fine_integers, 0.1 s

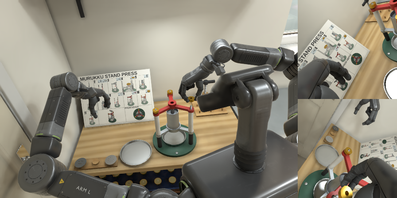R 432 -79 287, -1 0 -100, 46 89 -1, 20, tips 14 30 124, 23 64 125, 6 66 125, -10 43 55, -22 42 51. L 567 287 271, 0 0 -100, -65 76 0, 59, tips 15 -10 124, 24 -84 125, 7 -84 125, -10 -41 66, -21 -39 60. Base. Camera -173 287 794, 78 -23 -58, -36 -93 -11
43167,-7866,28718,-7344,-30494,67,2001,1392,3015,12435,2348,6446,12533,588,6585,12500,-1016,4325,5544,-2208,4226,5093,56701,28695,27131,10880,-29471,37,5948,1502,-964,12408,2389,-8396,12519,655,-8426,12543,-963,-4056,6599,-2147,-3899,5988,0,0,0

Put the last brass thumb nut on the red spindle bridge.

43139,-7766,27424,-7297,-30306,-7,453,1502,4520,12021,2245,5661,12327,640,5701,12191,-1029,4355,5524,-2170,4223,5092,56678,28683,27151,10882,-29476,46,5929,1506,-943,12407,2386,-8416,12519,652,-8446,12546,-965,-4059,6613,-2138,-3885,5998,-8,9,2
